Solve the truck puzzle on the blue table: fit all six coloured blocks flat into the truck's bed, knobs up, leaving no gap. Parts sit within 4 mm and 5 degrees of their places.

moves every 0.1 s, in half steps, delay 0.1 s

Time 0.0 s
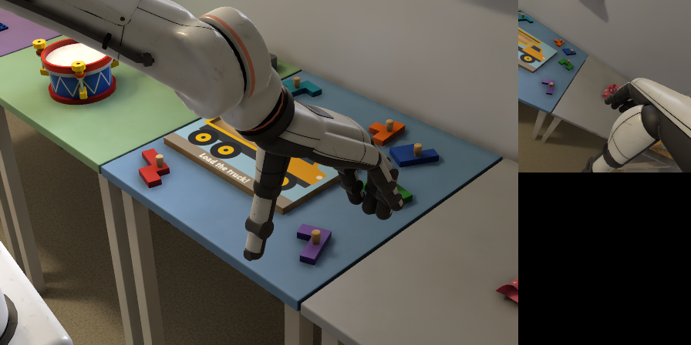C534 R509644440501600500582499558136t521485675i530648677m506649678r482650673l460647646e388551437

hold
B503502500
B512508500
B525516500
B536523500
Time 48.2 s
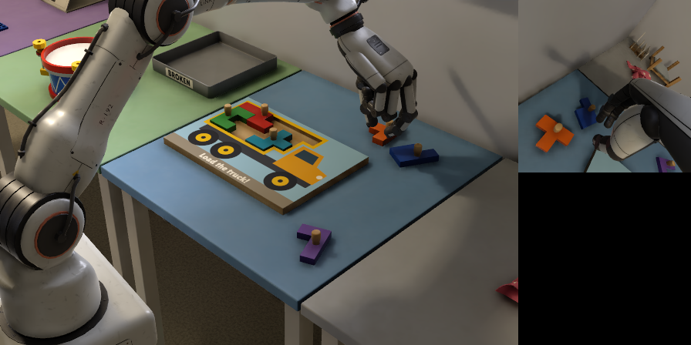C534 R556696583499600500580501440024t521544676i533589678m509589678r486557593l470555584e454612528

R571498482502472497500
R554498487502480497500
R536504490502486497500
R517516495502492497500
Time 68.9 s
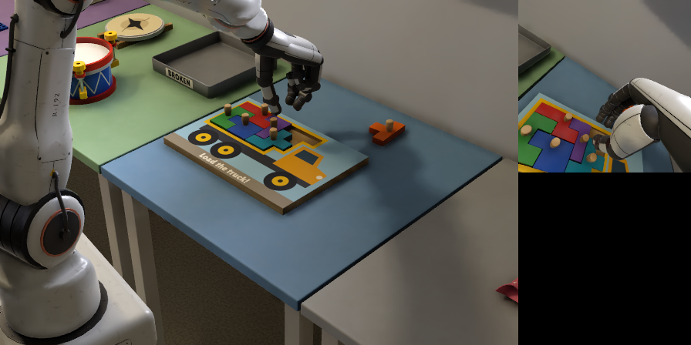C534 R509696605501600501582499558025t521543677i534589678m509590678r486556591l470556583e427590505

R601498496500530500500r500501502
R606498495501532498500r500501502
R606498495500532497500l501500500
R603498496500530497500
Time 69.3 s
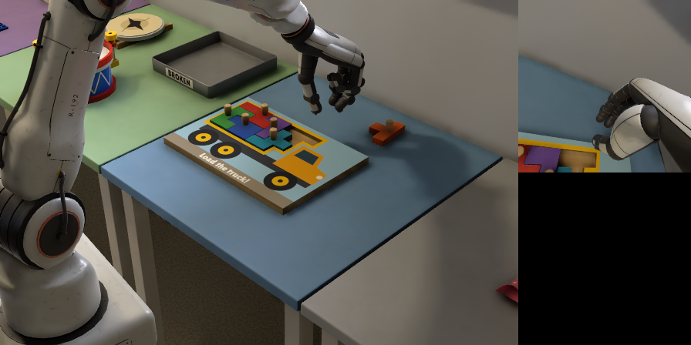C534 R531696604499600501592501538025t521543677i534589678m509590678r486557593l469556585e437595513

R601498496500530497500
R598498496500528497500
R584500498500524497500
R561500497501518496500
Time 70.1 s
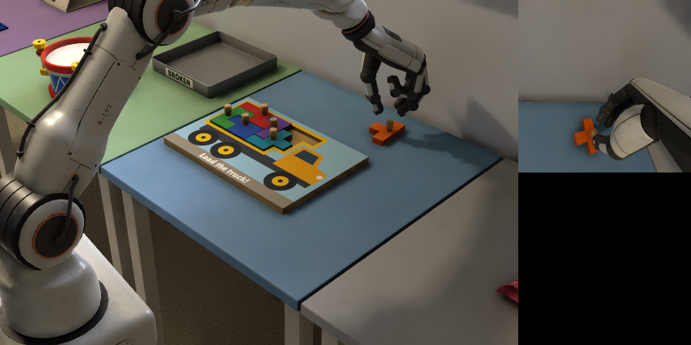C534 R560698603499600501600501510025t521543677i534589678m509590678r486557594l470556585e455610525

R498500499
R498498499
hold
R498502499t500501499m500499499
R500508500t500505499i500499500m500497499r500500499l500500499
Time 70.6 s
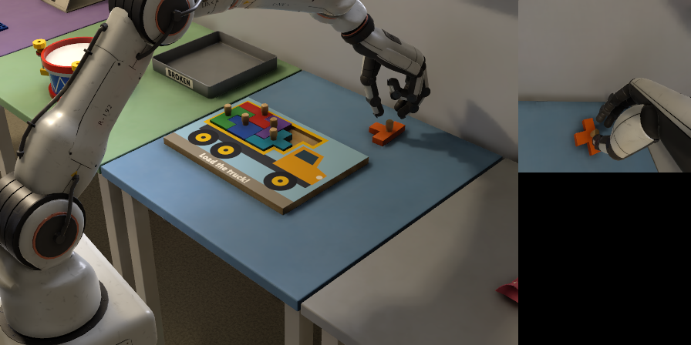C534 R560699604500600501600500510025t521543677i534589678m509590678r486557594l470556585e455610526

R500518500t500502500m500498500r499500500l500499500
R498528499m499500500
R498530499t500503499i500498499m500498499r500500498l500500498
R500524497t500503500i500496500m500496500r500500501l501500500
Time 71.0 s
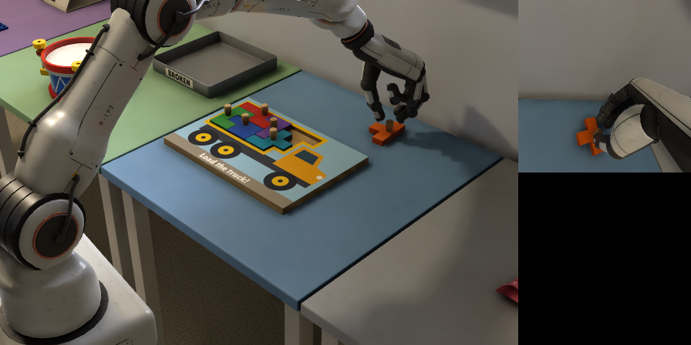C534 R560703604500600501600500510021t521546676i534588678m509588678r486557593l470555585e456611526

R500514497t500504500r500500501
Ri500497501m500497501
Rt500503500i500496500m500495500
Rt500504500i500495500m500495500
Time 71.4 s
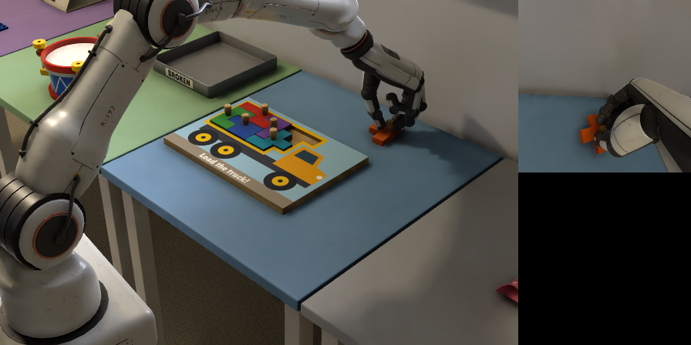C534 R560707604500600501600500510013t522550676i534584678m509584678r486557594l470555585e456612527

Ri500495500m500495500
Rt500499500i500495500m500500499
Ri500495500m500501499
Ri500494500
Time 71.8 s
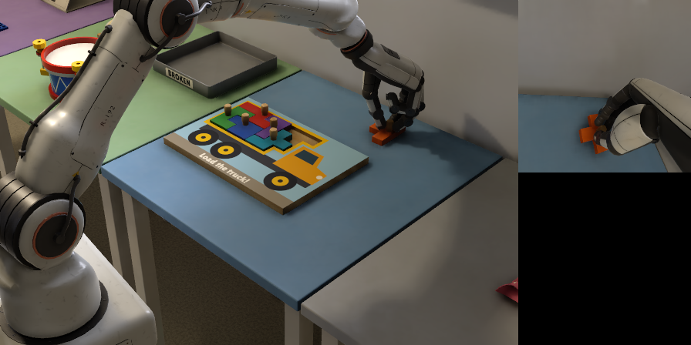C534 R560707604500600501600500510008t522551677i534579678m509581679r486557594l470555585e456612527

Rt500506498i499499499m500496499r500500499l500500499
Rt500510498i499499498m499494499r500500496l500500497
Rt500508498m500495499l501500496
R498488499t500507498i500498499r500500496l501501496
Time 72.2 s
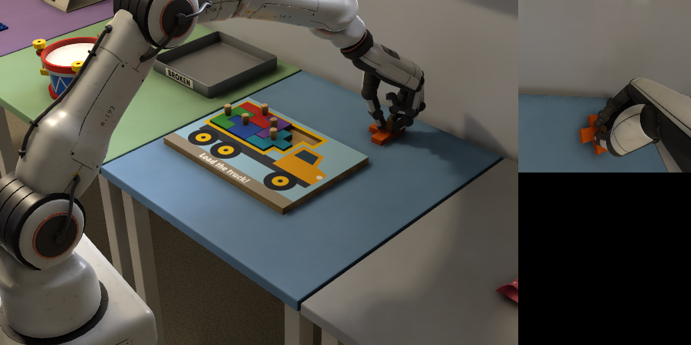C534 R560707604500600501600500510006t522551676i533576678m509580678r486557592l470555584e456612527

R498468499m500495498r500500496l501501496
R496444499500496500500r500501496l501501496
R488428498500488500500r500501496
R478438495500480500500t500507498r500501496l500501497
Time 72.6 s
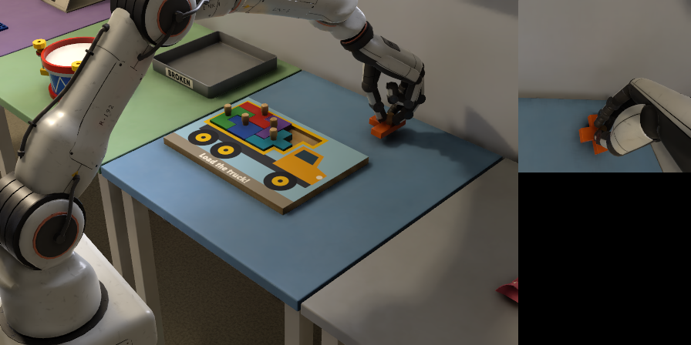C534 R560701604500600501599500511005t522552676i534576677m509580678r486557587l470556579e455610526

R471466495500474500500r500501496l500501497
R467488494500468500500t500508498m499494497r500501496l500501497
R464498494500464500500t500509498i499498499m499493497l500501497
R464498494502464501500r499502498l500501498
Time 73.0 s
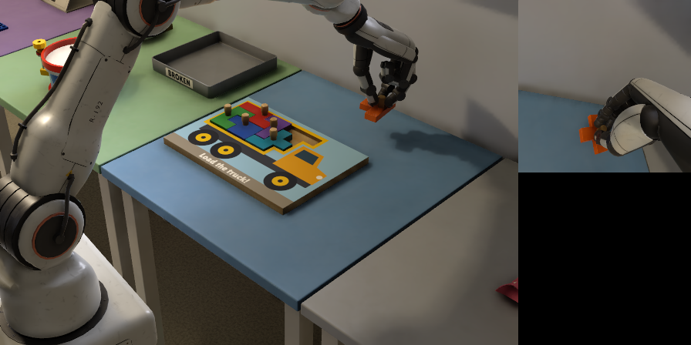C534 R554692603501600500595499530005t522552676i534576677m509580678r486558582l470558575e450604520

R463498496500464503500l500501498
R461498494500464503500r499502499l500501499
R461498494502464501500
R464498494502464501500
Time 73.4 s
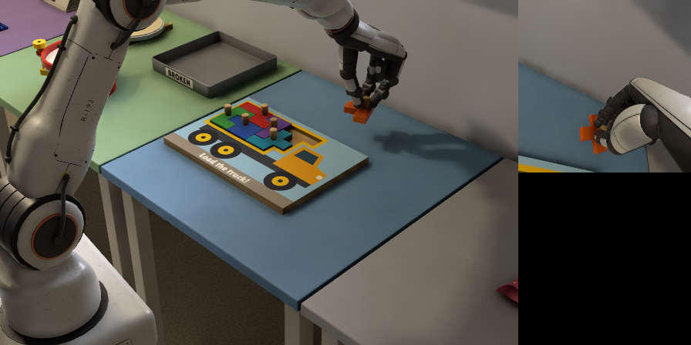C534 R546692603501600500584500555004t522553677i533576677m508580678r486560580l469559572e446599515

R464498494502464501500
R463498496502462501500
R461498494500464503500
R461498494502464504500
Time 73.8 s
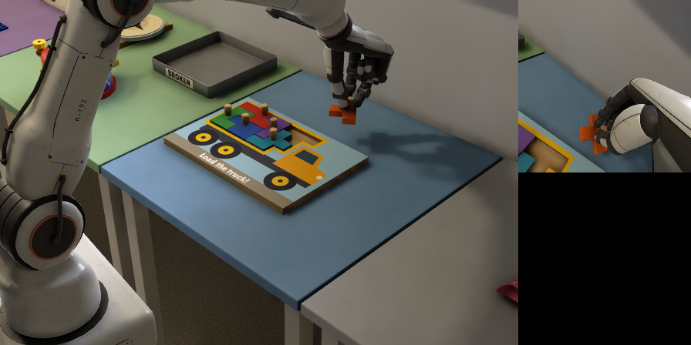C534 R538692602502600500565499576004t522553677i533576677m508580678r485560580l469559572e444597511

R464498494502464504500t499509497r500501499
R464500494500464503500
R463500496502462501500
R461498494502462501500
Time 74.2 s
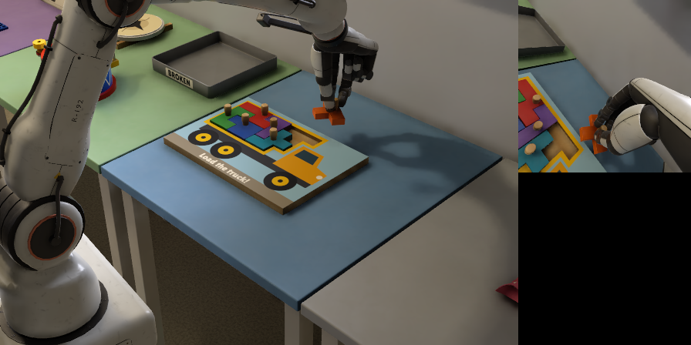C534 R530692601501600500542499591004t522553676i533576677m508580678r486561579l469559572e443596508

R463498496500464503500m500492496
R463500496500464503500
R463504496500464503500
R468514495500468503500
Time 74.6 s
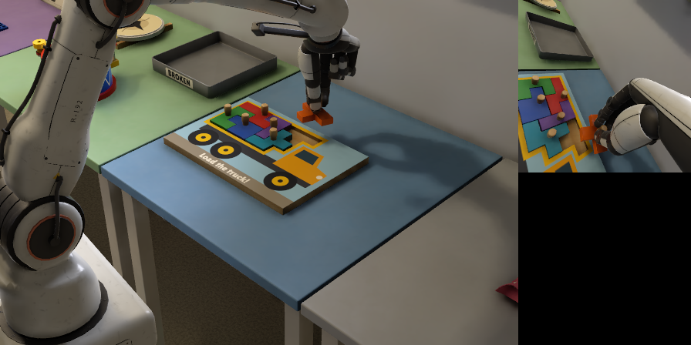C534 R521692601501600501515499599004t522553676i533576677m509580678r486561579l469559572e443595508

R475528496500476503500t498509497i500499500
R483536496500484503500
R490530497
R494518498500498503500
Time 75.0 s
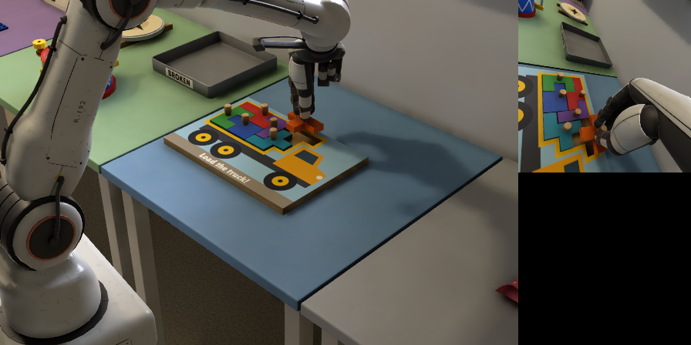C534 R516698600501600501496499600004t522552676i534576677m509580678r486561579l469559572e445597509

hold
hold
hold
R500500497500496500500
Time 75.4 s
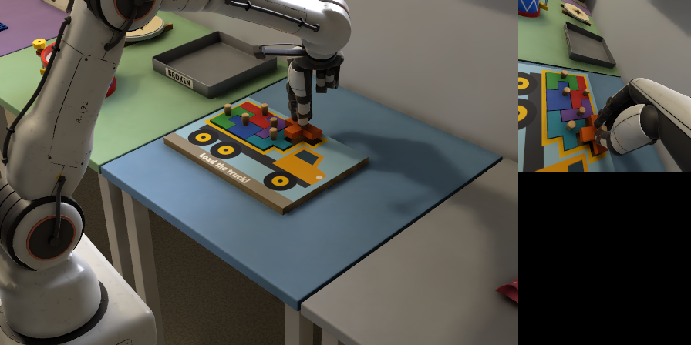C534 R515700600500600501495499600004t522552676i534576677m509580678r486561579l469559572e446597510

R499502492503488500500
R497504490503488500500
R498506493503494500500
R500508497
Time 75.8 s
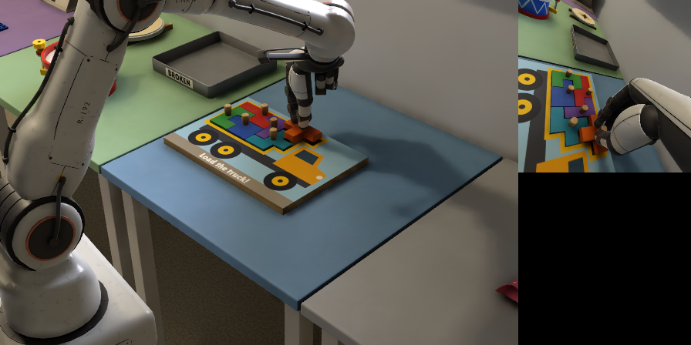C534 R515701599500600503488498599004t522552676i534576677m509580678r486561579l469559572e447598510

R498506499500498500500
R498504499
R498504499
R498506499
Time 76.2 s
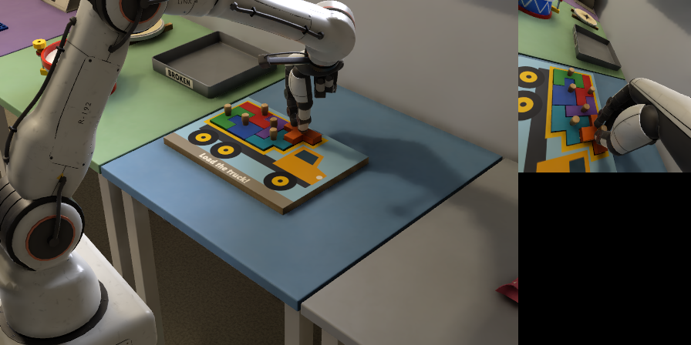C534 R515703599500600503487497599004t522552676i534576677m509580678r486561579l469559572e448598510

R498506499500502500500
R500506497
R500504497500502500500
R500502497
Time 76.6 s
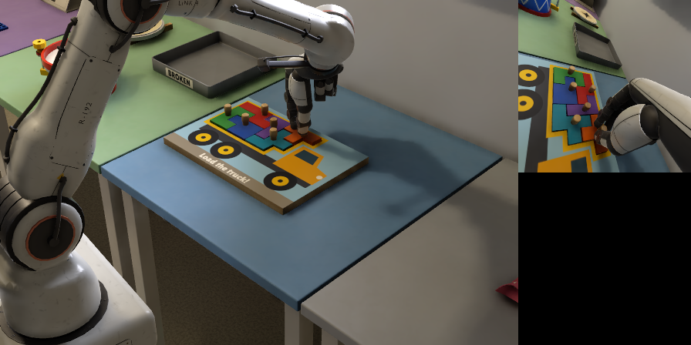C534 R515705599500600502488498599004t522552676i534576677m509580678r486561579l469559572e448599510

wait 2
Rt498506499m500495498
Rt500501500i500499500m500499500
Rt500499500i500501500m500501500
Rt500499500i500502500m500501500
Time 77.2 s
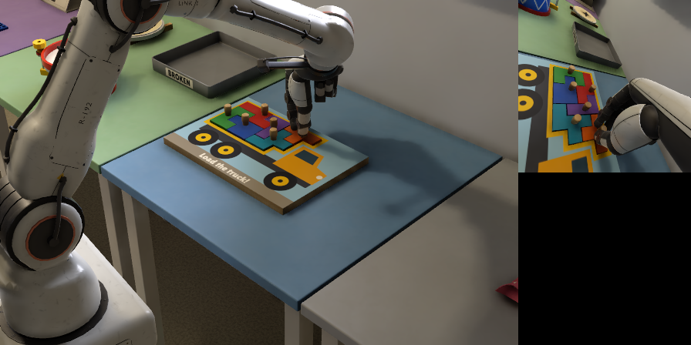C534 R515705599500600503489498599005t522552677i534576677m509580678r486561579l469559572e448599510

Rt500498500i500503500m500502500
R498494499t500498500i500503500m500503500
R500474497t500493499i500510500m500507499r500499502l500499502
R498450496t500492499i500512500m500509499r501496505l501496504
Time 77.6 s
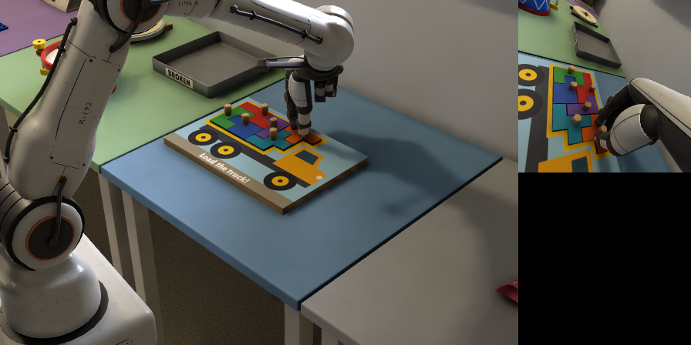C534 R515705599500600502489498599010t522549677i534578677m509583678r486561579l469559572e448599510

R492438491t500494500i500510501m500507500r500497508l500499506
R487440487r500499505l501499504
R487438484r500500503l501499508
R487438484497500500500r500500503
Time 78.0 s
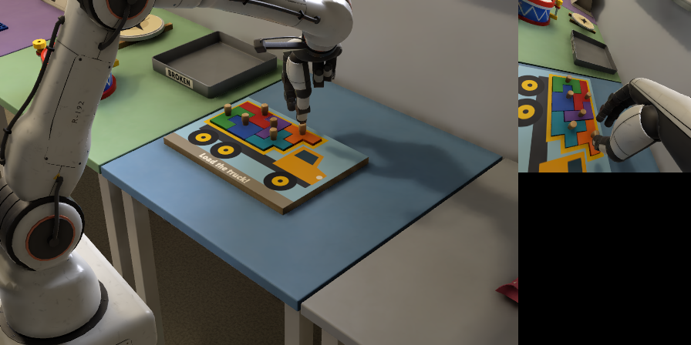C534 R513693598501600503489497599028t521542676i534590678m509591678r486557587l469557578e444595507

R477436474l501499505
R469438465r500500503
R472460468499500502500r500500503
R482486481r500500503
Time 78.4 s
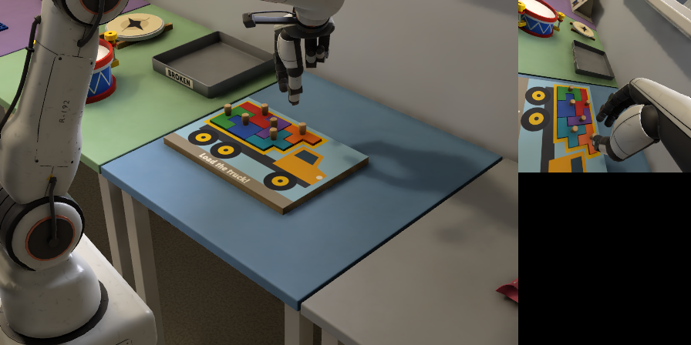C534 R509680593501600502489498599028t522542677i534591678m509591678r486557590l470555584e436591501

R491500493r500500503
hold
hold
hold
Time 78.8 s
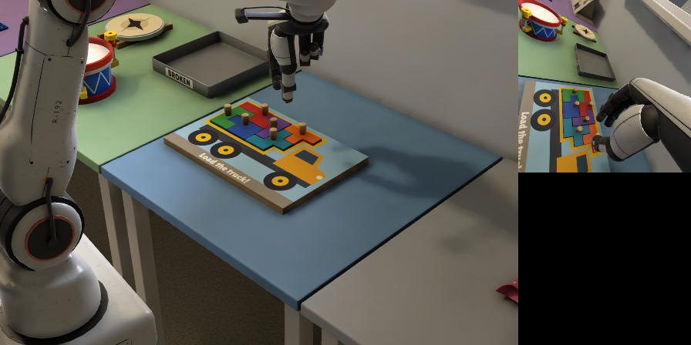C534 R506678590500600501489499599028t522542677i534591678m509591678r486557593l470555584e434590499

R500498497
hold
hold
hold
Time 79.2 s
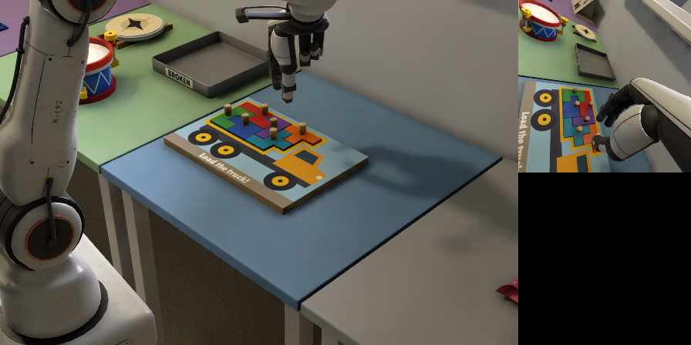C534 R506678590500600501489499599028t522542677i534591678m509591678r486557594l470555584e434590499

hold
hold
hold
hold
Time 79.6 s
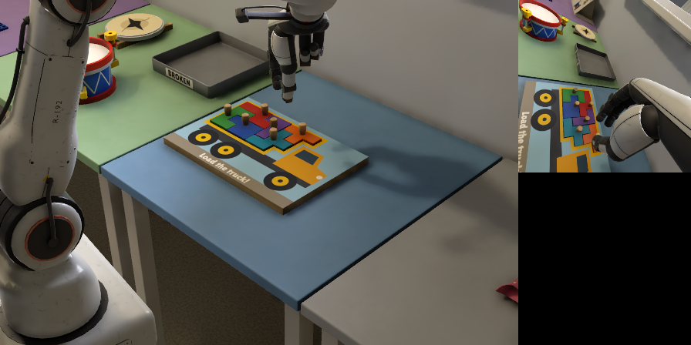C534 R506678590500600501489499599028t522542677i534591678m509591678r486557594l470555584e434590499

done
